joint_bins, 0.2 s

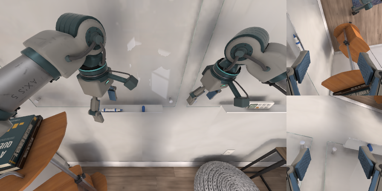R joints 6 135 36 94 -44 99 -153, 385 -339 1285, 24 2 -97, -4 100 1, 80. L joints 161 4 -119 62 -26 105 -73, 419 0 1311, 4 -1 -100, -84 55 -4, 80. Torso joints 277. Base. Camera 140 -36 1591, 71 -22 -66, -30 -95 0

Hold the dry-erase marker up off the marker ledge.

129 127 131 149 121 101 141 202 125 131 125 131 124 121 194 202 127 128 128 128
